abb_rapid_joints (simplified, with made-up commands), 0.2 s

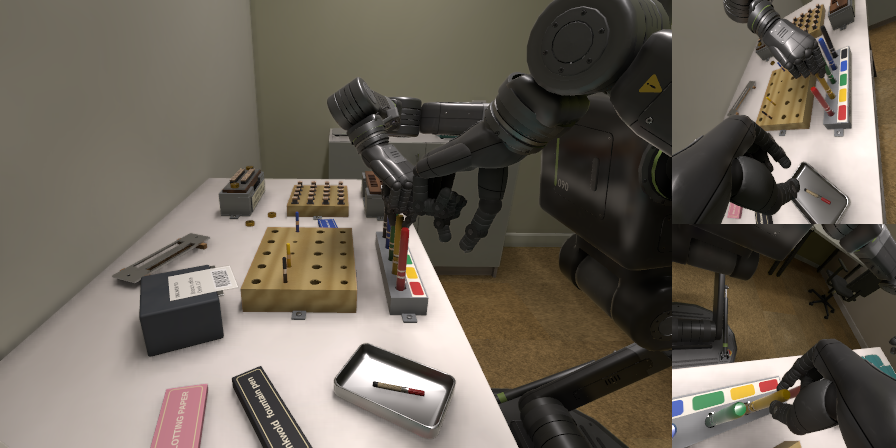R joints 98 22 -79 91 123 -86 -68, 411 4 144, 0 1 -100, -74 67 0, 2, tips 15 35 124, 16 60 125, 7 45 63, -10 42 56, -22 41 51. L joints 83 74 -43 125 106 -81 -2, 387 244 223, 0 0 -100, -58 81 0, 5, tips 16 -32 124, 16 -62 125, 7 -43 75, -10 -40 66, -22 -39 60. Torso joints 180. Base. Camera 522 641 402, 1 -92 -39, -100 -1 1
T_ROB_R: MoveAbsJ [97.8,21.9,-78.7,90.8,122.9,-86.1,-67.6], v10, fine, tool0;
T_ROB_R: g_MoveTo 2.1;
T_ROB_R: Set_thumb [15.0,35.1,124.5];
T_ROB_R: Set_index [15.6,59.8,125.3];
T_ROB_R: Set_middle [6.9,44.7,62.8];
T_ROB_R: Set_ring [-10.0,42.1,56.4];
T_ROB_R: Set_little [-21.8,41.4,51.2];
T_ROB_L: MoveAbsJ [82.7,74.4,-43.0,124.9,106.2,-80.6,-2.0], v10, fine, tool0;
T_ROB_L: g_MoveTo 5.4;
T_ROB_L: Set_thumb [15.7,-32.2,124.0];
T_ROB_L: Set_index [15.5,-61.7,125.5];
T_ROB_L: Set_middle [6.6,-43.5,74.6];
T_ROB_L: Set_ring [-10.2,-40.1,66.0];
T_ROB_L: Set_little [-21.8,-39.3,59.5];
Set_torso [180.0];
Set_base [0.0,0.0,0.0];

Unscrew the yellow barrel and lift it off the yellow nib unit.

T_ROB_R: MoveAbsJ [99.8,12.6,-81.7,80.4,126.0,-102.2,-93.1], v300, fine, tool0;
T_ROB_R: g_MoveTo 0.0;
T_ROB_R: Set_thumb [15.7,43.8,121.5];
T_ROB_R: Set_index [16.5,52.8,122.8];
T_ROB_R: Set_middle [6.8,44.7,62.7];
T_ROB_R: Set_ring [-10.5,41.6,56.9];
T_ROB_R: Set_little [-21.1,40.5,51.8];
T_ROB_L: MoveAbsJ [82.3,74.5,-43.2,125.0,106.0,-80.2,-2.1], v10, fine, tool0;
T_ROB_L: g_MoveTo 5.6;
T_ROB_L: Set_thumb [15.6,-32.1,124.0];
T_ROB_L: Set_index [15.7,-61.5,125.5];
T_ROB_L: Set_middle [6.5,-43.0,74.0];
T_ROB_L: Set_ring [-10.2,-40.9,65.9];
T_ROB_L: Set_little [-21.0,-39.6,58.9];
Set_torso [181.6];
Set_base [0.0,-0.1,0.0];
